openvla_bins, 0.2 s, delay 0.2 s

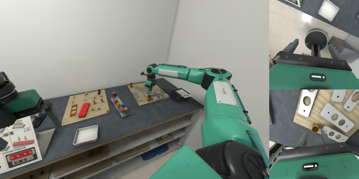R 131 18 795, -1 84 55, 54 -46 71, 48. L -294 124 258, 0 84 55, 85 -29 45, 110. Base. Head -32 33. Camera 563, 0 -84 -55

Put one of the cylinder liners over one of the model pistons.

128 129 128 128 128 128 112 128 128 128 128 128 128 255 128 128 128 128 128
